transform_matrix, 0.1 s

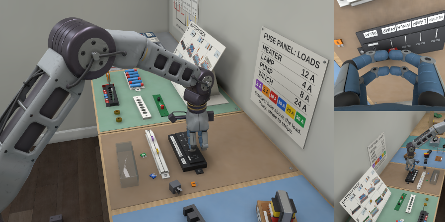R 823 -387 47, 2 -4 -100, 95 31 0, 0, tips 19 -9 129, 18 7 129, -18 7 129, -18 -7 129. Base. Camera 13 -491 681, 83 21 -52, 24 -97 -1
matrix: -0.312 0.950 0.017 0.823 0.949 0.312 -0.040 -0.387 -0.043 0.004 -0.999 0.047; gripper: 0.000; thumb: 0.019 -0.009 0.129; index: 0.018 0.007 0.129; middle: -0.018 0.007 0.129; ring: -0.018 -0.007 0.129
base: 0.000 0.000 0.000

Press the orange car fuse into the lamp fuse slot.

matrix: 0.069 0.998 -0.007 0.800 0.990 -0.069 -0.127 -0.391 -0.127 0.002 -0.992 0.051; gripper: 0.019; thumb: 0.019 -0.018 0.131; index: 0.018 0.018 0.131; middle: -0.018 0.018 0.131; ring: -0.018 -0.018 0.131
